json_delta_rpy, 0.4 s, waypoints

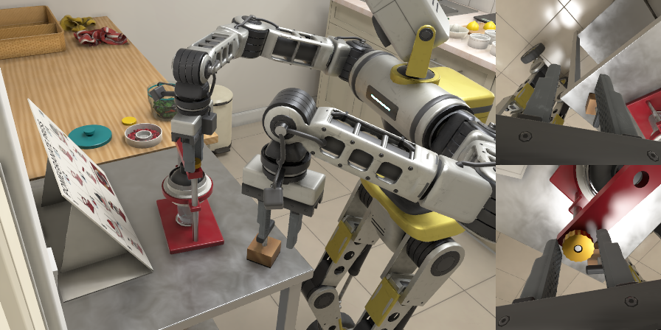R 522 -34 241, 0 0 -100, -58 -82 0, 36. L 465 281 293, 0 0 -100, 69 -72 0, 36. Base. Camera 719 794 803, -30 -77 -56, -94 33 4

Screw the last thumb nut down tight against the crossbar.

{"right": {"position": {"x": 0.0, "y": -0.1, "z": -0.4}, "rotation": {"roll": 0.0, "pitch": 0.0, "yaw": 52.3}}, "left": {"position": {"x": -0.1, "y": 0.0, "z": 0.0}, "rotation": {"roll": 0.0, "pitch": 0.1, "yaw": 0.0}}}
